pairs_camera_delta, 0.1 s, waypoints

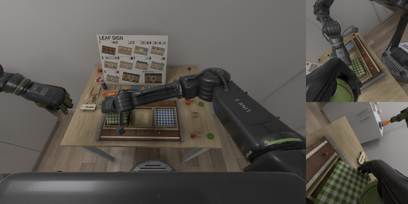R -194 44 602, 4 16 99, -100 -1 4, 96, tips 15 -18 120, 21 105 123, 4 105 125, -12 115 117, -28 113 96. L -352 40 464, -1 56 83, -100 -1 0, 0, tips 21 -44 81, 18 -48 124, 6 -44 74, -10 -40 66, -22 -39 60. Base. Head 0 56. Camera 1407, 0 -56 -83

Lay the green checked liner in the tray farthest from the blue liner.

R: position x=-5 y=+5 z=+8 rotation rx=+0.1 ry=-0.4 rz=+0.0 grip=-1 thumb thumb_x=-1 thumb_y=+3 thumb_z=+1 index index_x=+0 index_y=+0 index_z=+0 middle middle_x=+0 middle_y=-4 middle_z=+0 little little_x=+0 little_y=+0 little_z=+0 | L: position x=+2 y=+0 z=+0 rotation rx=-0.2 ry=+0.4 rz=-0.1 thumb thumb_x=+0 thumb_y=+0 thumb_z=+0 index index_x=-1 index_y=-1 index_z=+1 middle middle_x=+0 middle_y=+1 middle_z=+1 ring ring_x=+0 ring_y=+0 ring_z=+1 little little_x=+0 little_y=+0 little_z=+0 | base forward=+1 left=+1 turn_left=+0.0 | head pan=+0.9 tilt=+0.3
